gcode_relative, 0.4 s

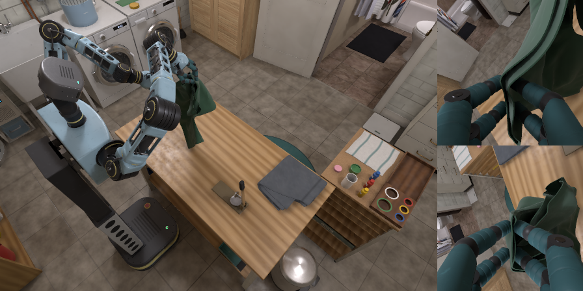R 524 -126 596, 49 -28 -82, -76 33 -56, 0, tips 19 -5 132, 19 11 133, -19 9 132, -19 -7 131. L 500 85 433, 75 -27 -61, -62 -63 -48, 0, tips 19 4 132, 19 -12 132, -19 -8 133, -19 8 132. Base. Camera -21 -810 1334, 41 40 -82, 70 -71 1

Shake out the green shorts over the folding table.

T1 G91 G1 X-3.5 Y-2.6 Z-2.8 A-0.1 B0.0 C6.5 S0.3
T2 G91 G1 X0.1 Y16.5 Z32.6 A9.2 B2.5 C-5.8 S0.5
